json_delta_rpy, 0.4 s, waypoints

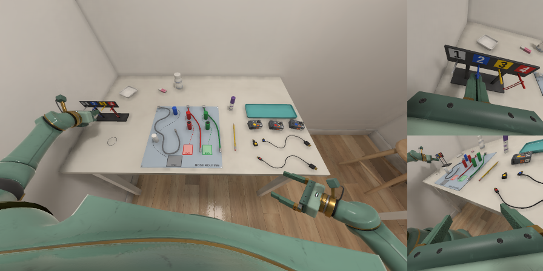R 323 -260 58, 45 78 -44, 81 -56 -18, 110. L 519 648 87, 81 14 -57, 17 -99 -1, 1. Base. Camera 134 12 602, 55 10 -83, 18 -98 0

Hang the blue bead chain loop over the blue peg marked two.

{"right": {"position": {"x": 0.3, "y": 0.1, "z": -0.1}}, "left": {"position": {"x": 2.8, "y": 0.4, "z": -3.1}, "rotation": {"roll": 0.0, "pitch": 0.1, "yaw": 0.1}, "grip": 0.00}, "base": {"forward": -0.1, "left": -0.2, "turn_left": 0.0}}
